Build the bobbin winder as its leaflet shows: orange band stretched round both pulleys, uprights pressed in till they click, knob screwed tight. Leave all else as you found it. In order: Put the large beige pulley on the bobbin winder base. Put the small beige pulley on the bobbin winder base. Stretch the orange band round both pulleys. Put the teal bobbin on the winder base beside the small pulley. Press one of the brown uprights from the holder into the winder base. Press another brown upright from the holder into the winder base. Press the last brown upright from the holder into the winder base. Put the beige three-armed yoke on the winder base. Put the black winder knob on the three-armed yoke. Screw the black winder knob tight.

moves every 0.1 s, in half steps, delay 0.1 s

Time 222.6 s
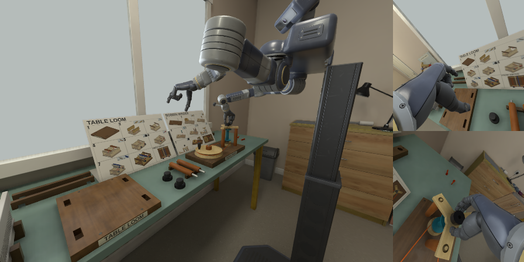C513 R568553562500600500571500570045t516517624i524576626m506577625r490541558l478541553e624483545 L478507431462591516591540488057t515502624i515404625m506456574r490460566l478461560e518471340

R504500501498392501500m500499500e587466508
R504500499498390501500i500499500r500500502l500500502e594466502
R502498499500390500500r500500502e595472495
R502498499500392500500r500500502e591474488
R502498499501402502500l501500502e577474484
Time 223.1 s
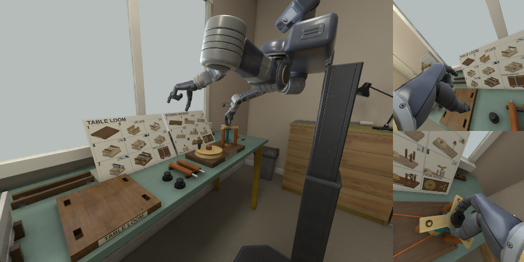C513 R569553562501600499467501594045t515517624i523576626m506577625r490540565l478540558e648474546 L478507431462591516591540488057t515502624i515404625m506456574r490460566l478461560e518471340

R502500499499412503500
R502500499498422501500e523456488
R501496504499438503500e512468492
R499496504501450502500
R501498502501452502500e521534499
